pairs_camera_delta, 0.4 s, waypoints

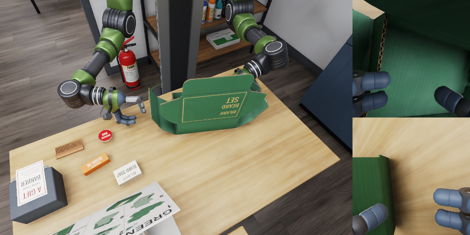R -133 -3 753, 72 49 50, -70 49 52, 44, tips 0 -31 130, 12 29 131, -12 30 130. L 183 -47 773, -38 71 59, -86 -3 -52, 43, tips 0 31 130, 12 -28 130, -12 -30 132. Base. Camera 1517, 1 -57 -82

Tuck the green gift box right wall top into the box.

R: position x=+80 y=-8 z=+6 rotation rx=-2.0 ry=+4.5 rz=+0.4 grip=+1 thumb thumb_x=+0 thumb_y=-1 thumb_z=+1 index index_x=+0 index_y=+0 index_z=+0 middle middle_x=+0 middle_y=+0 middle_z=+0 | L: position x=-1 y=+9 z=+12 rotation rx=-0.1 ry=-0.7 rz=+1.4 grip=+14 thumb thumb_x=+0 thumb_y=+0 thumb_z=+0 index index_x=+0 index_y=-19 index_z=+7 middle middle_x=+0 middle_y=-11 middle_z=+3 | base forward=+0 left=+0 turn_left=+0.0
